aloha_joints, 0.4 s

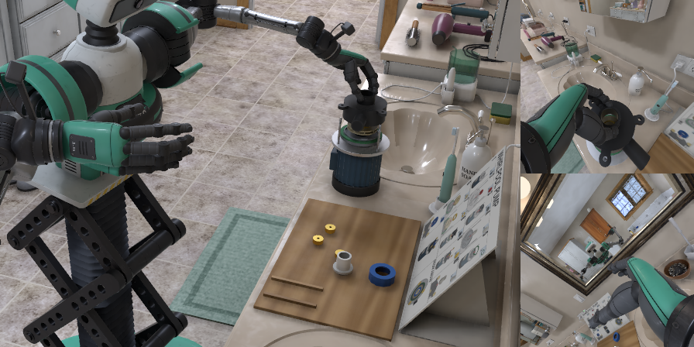R joints 20 51 40 117 -80 67 -111, 425 -333 585, 31 95 -4, 95 -31 6, 96, tips 15 -12 123, 21 106 124, 4 106 125, -13 107 122, -28 104 102. L joints 101 115 -96 121 50 -61 104, 403 571 278, 53 -13 -84, -22 -98 1, 38, tips 15 -19 124, 24 -72 125, 6 -73 125, -11 -42 56, -22 -42 51. Torso joints 284. Base. Camera 1016 -1106 1077, -41 75 -51, 87 50 4
[1.756, 2.012, -1.669, 2.104, 0.870, -1.057, 1.819, 0.40, 0.015, -0.019, 0.124, 0.024, -0.072, 0.125, 0.006, -0.073, 0.125, -0.011, -0.042, 0.056, -0.022, -0.042, 0.051, 0.356, 0.893, 0.691, 2.040, -1.401, 1.177, -1.946, 1.00, 0.015, -0.012, 0.123, 0.021, 0.106, 0.124, 0.004, 0.106, 0.125, -0.013, 0.107, 0.122, -0.028, 0.104, 0.102, 0.284, 0.000, 0.000, 0.000]

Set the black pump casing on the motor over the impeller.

[1.728, 2.013, -1.720, 2.098, 0.815, -1.000, 1.871, 0.24, 0.018, -0.053, 0.114, 0.022, -0.056, 0.121, 0.005, -0.055, 0.119, -0.011, -0.043, 0.056, -0.021, -0.041, 0.052, 0.356, 0.893, 0.693, 2.040, -1.400, 1.178, -1.946, 1.00, 0.015, -0.012, 0.123, 0.021, 0.106, 0.124, 0.004, 0.106, 0.125, -0.013, 0.107, 0.122, -0.028, 0.104, 0.102, 0.284, 0.000, 0.000, 0.000]
